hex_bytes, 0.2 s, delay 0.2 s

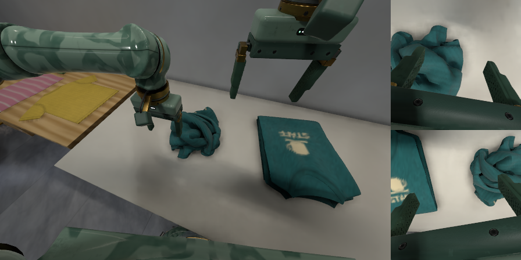R 137 157 219, 0 100 0, -100 0 8, 110. L -93 308 248, -1 100 0, -96 -1 27, 82. Base. Camera 486, 0 78 62, 100 0 0

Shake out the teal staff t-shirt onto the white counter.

8008008008008008000007F278191D81181085640B800800800
